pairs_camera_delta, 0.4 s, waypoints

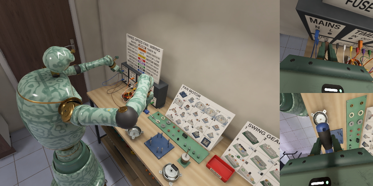R 21 103 978, -5 80 60, 78 -35 52, 33. L -186 -208 1527, 49 39 78, 61 48 -63, 11. Base. Camera 932, 4 -80 -60

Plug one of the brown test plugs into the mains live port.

R: position x=+0 y=+0 z=+0 grip=-32 | L: position x=+16 y=+5 z=+13 rotation rx=+0.6 ry=+0.3 rz=-0.3 grip=-11 | base forward=+0 left=+0 turn_left=+0.0
